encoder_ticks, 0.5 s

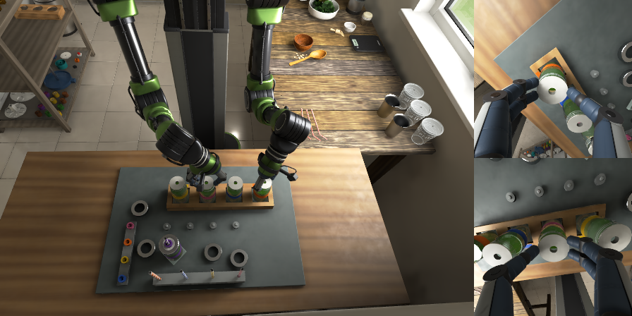R joints -24 20 105 35 -101 133, 513 43 1011, 0 0 -100, -8 -100 0, 43, tips 0 -30 146, 12 29 147, -12 30 147. L joints 9 9 122 29 -100 145, 513 233 1012, 0 0 -100, 77 -64 0, 43, tips 0 30 146, 12 -30 147, -12 -30 147. Torso joints 664. Base. Camera 890 77 1808, -50 7 -86, 4 100 6
1770,2279,3245,2445,899,3566,43,0,-30,146,12,29,147,-12,30,147,2146,2152,3432,2384,908,3695,43,0,30,146,12,-30,147,-12,-30,147,664,0,0,2048

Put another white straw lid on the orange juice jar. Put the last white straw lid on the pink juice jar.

1770,2276,3243,2444,904,3562,49,0,-34,146,12,33,147,-12,34,147,2146,2148,3428,2383,915,3692,50,0,34,146,12,-34,147,-12,-34,147,664,0,0,2048
